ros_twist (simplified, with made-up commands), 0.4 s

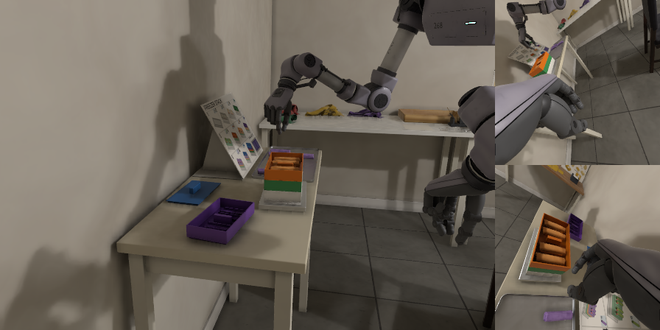R 504 -257 190, -3 -4 -100, 78 62 -5, 12, tips 15 28 124, 22 66 125, 5 44 74, -11 40 66, -27 37 59. L 430 452 131, 0 0 -100, 12 99 0, 21, tips 15 -29 124, 22 -65 126, 5 -65 125, -11 -40 66, -27 -38 59. Base. Camera 974 977 455, -26 -92 -29, -96 27 0

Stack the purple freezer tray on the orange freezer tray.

right_twist: {linear: {x: 0.000, y: 0.000, z: 0.000}, angular: {x: 0.00, y: 0.00, z: 0.00}}
right_gripper: {position: 0.012}
right_thumb: {thumb_x: 0.000, thumb_y: 0.000, thumb_z: 0.000}
right_index: {index_x: 0.000, index_y: 0.000, index_z: 0.000}
right_middle: {middle_x: 0.000, middle_y: 0.000, middle_z: 0.000}
right_ring: {ring_x: 0.000, ring_y: 0.000, ring_z: 0.000}
right_little: {little_x: 0.000, little_y: 0.000, little_z: 0.000}
left_twist: {linear: {x: 0.000, y: 0.000, z: 0.000}, angular: {x: 0.00, y: 0.00, z: 0.00}}
left_gripper: {position: 0.021}
left_thumb: {thumb_x: 0.000, thumb_y: 0.000, thumb_z: 0.000}
left_index: {index_x: 0.000, index_y: 0.000, index_z: 0.000}
left_middle: {middle_x: 0.000, middle_y: 0.000, middle_z: 0.000}
left_ring: {ring_x: 0.000, ring_y: 0.000, ring_z: 0.000}
left_little: {little_x: 0.000, little_y: 0.000, little_z: 0.000}
cmd_vel: {linear: {x: 0.209, y: -0.114}, angular: {z: -0.541}}
